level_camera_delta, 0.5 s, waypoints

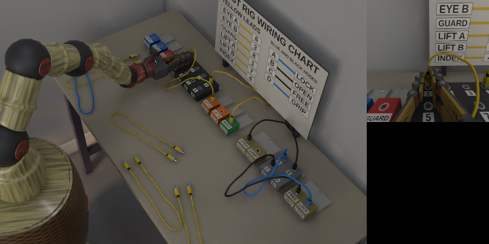R 26 1426 1496, 83 12 54, 55 -3 -83, 13. Base. Camera 1502, 1 78 63, 100 -1 0

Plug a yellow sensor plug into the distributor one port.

R498516499500500501487 B500500500
